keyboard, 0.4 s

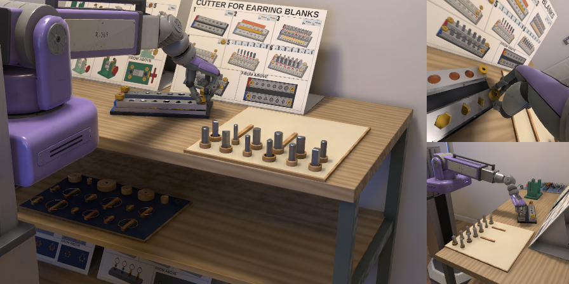R -22 573 1772, 2 100 2, 86 -2 51, 14, tips 8 34 120, 24 64 123, 6 60 121, -8 28 65, -17 31 57. Base. Camera 626, 0 37 93, 100 -1 0

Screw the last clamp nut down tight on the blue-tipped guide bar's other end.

> e46 x13 thumb 0 -2 2 index 0 1 0 middle 0 1 0 ring -1 1 -1
